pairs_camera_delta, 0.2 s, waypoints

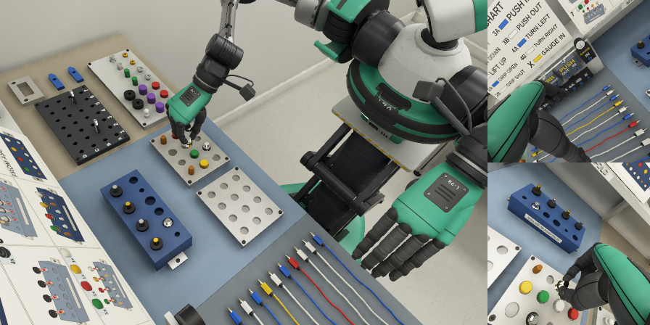R -133 -60 808, -13 58 81, -74 49 -47, 0, tips 15 35 124, 16 57 126, 7 44 66, -10 41 58, -22 41 53. L 209 103 498, -13 58 80, 74 -48 47, 96, tips 15 12 123, 21 -106 124, 4 -106 125, -13 -107 122, -28 -104 102. Base. Camera 727, 13 -58 -80

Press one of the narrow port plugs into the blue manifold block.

R: position x=-14 y=+42 z=-34 rotation rx=-0.1 ry=-0.1 rz=+0.2 grip=-1 thumb thumb_x=+0 thumb_y=+7 thumb_z=-2 index index_x=+1 index_y=-7 index_z=-2 middle middle_x=+0 middle_y=+0 middle_z=+0 ring ring_x=+0 ring_y=+0 ring_z=+0 little little_x=+0 little_y=+0 little_z=+0 | L: position x=+0 y=+0 z=+0 rotation rx=+0.1 ry=+0.0 rz=+0.0 | base forward=+0 left=+0 turn_left=+0.0
